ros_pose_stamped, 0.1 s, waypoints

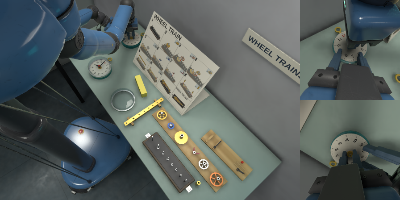R 633 -123 38, 0 0 -100, -42 91 0, 19. L 624 -76 42, 13 -74 -66, -99 -17 0, 50. Base. Camera -204 -584 955, 44 18 -88, 36 -93 -1
right_pose: {position: {x: 0.6331, y: -0.1228, z: 0.0385}, orientation: {x: -0.215, y: 0.977, z: -0.001, w: 0.000}}
right_gripper: {position: 0.0188}
left_pose: {position: {x: 0.6244, y: -0.0763, z: 0.0420}, orientation: {x: 0.696, y: -0.586, z: 0.317, w: 0.266}}
left_gripper: {position: 0.0499}
base: {forward: 0.0000, left: 0.0000, turn_left: 0.000}

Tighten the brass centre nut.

right_pose: {position: {x: 0.6334, y: -0.1231, z: 0.0390}, orientation: {x: -0.197, y: 0.980, z: -0.001, w: 0.000}}
right_gripper: {position: 0.0258}
left_pose: {position: {x: 0.6227, y: -0.0759, z: 0.0354}, orientation: {x: 0.699, y: -0.588, z: 0.312, w: 0.263}}
left_gripper: {position: 0.0497}
base: {forward: 0.0002, left: 0.0004, turn_left: 0.000}
